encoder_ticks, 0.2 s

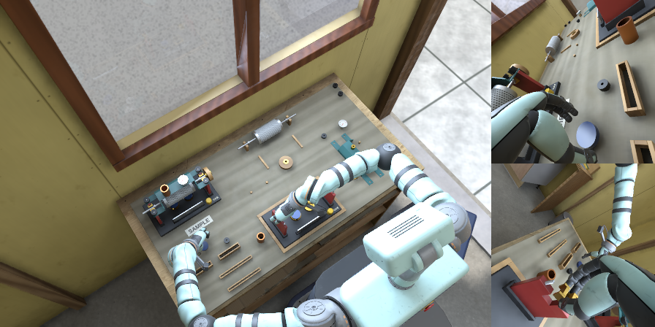R joints 72 28 -66 106 80 -70 15, 410 92 157, 24 -1 -97, 0 100 -1, 12, tips 13 28 104, 19 52 105, 5 52 105. L joints 52 73 -69 80 131 -43 -45, 512 361 45, 0 0 -100, -62 78 0, 54, tips 13 -6 104, 20 -72 105, 5 -72 105. Torso joints 277. Base. Camera 45 435 1609, 37 -22 -90, -55 -83 -3
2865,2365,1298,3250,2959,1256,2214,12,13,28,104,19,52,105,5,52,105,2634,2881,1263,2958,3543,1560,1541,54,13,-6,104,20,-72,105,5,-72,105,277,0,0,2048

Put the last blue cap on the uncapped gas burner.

2862,2363,1296,3249,2953,1257,2213,0,14,34,102,20,50,104,5,49,104,2633,2878,1262,2956,3539,1563,1540,54,13,-5,105,20,-72,105,5,-73,105,277,0,0,2048
